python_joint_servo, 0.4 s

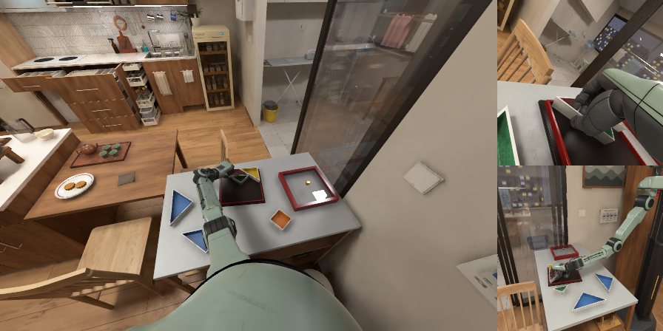R joints -35 37 48 -56 -63 76, 764 279 39, 31 -18 -93, 85 -38 36, 11, tips 20 40 149, 30 71 150, 9 71 150, -13 50 69. Torso joints 717. Base. Camera 109 16 848, 68 14 -72, 20 -98 0
arm.servo_j([-0.609, 0.644, 0.834, -0.984, -1.096, 1.331])
arm.gripper.move(0.011)
arm.move_thumb(0.020, 0.040, 0.149)
arm.move_index(0.030, 0.071, 0.150)
arm.move_middle(0.009, 0.071, 0.150)
arm.move_ring(-0.013, 0.050, 0.069)
torso.move(0.717)
base.move(0.000, 0.000, 0.000)

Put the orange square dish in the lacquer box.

arm.servo_j([-0.610, 0.636, 0.871, -0.973, -1.113, 1.305])
arm.gripper.move(0.015)
arm.move_thumb(0.020, 0.039, 0.149)
arm.move_index(0.030, 0.073, 0.150)
arm.move_middle(0.008, 0.073, 0.150)
arm.move_ring(-0.013, 0.048, 0.079)
